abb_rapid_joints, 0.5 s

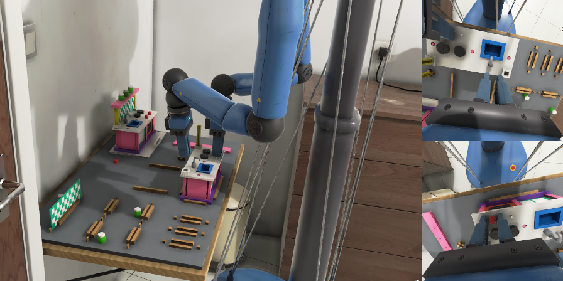R joints -45 -23 116 0 -93 45, 229 -67 874, 0 0 -100, 0 100 0, 24. L joints -30 -7 110 5 -111 32, 311 61 915, -17 0 -98, 0 100 0, 15. Torso joints 801. Base. Camera 36 1354 1536, 14 -91 -40, -98 -18 7
T_ROB_R: MoveAbsJ [-44.9,-23.2,116.3,0.0,-92.9,44.9], vmax, fine, tool0;
T_ROB_R: g_MoveTo 23.5;
T_ROB_L: MoveAbsJ [-29.9,-6.9,109.7,5.3,-111.4,31.6], vmax, fine, tool0;
T_ROB_L: g_MoveTo 15.4;
Set_torso [801.2];
Set_base [0.0,0.0,0.0];

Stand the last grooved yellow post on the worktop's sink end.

T_ROB_R: MoveAbsJ [-44.6,-23.3,119.4,0.0,-95.8,44.5], vmax, fine, tool0;
T_ROB_R: g_MoveTo 27.5;
Set_base [-0.1,0.0,0.0];
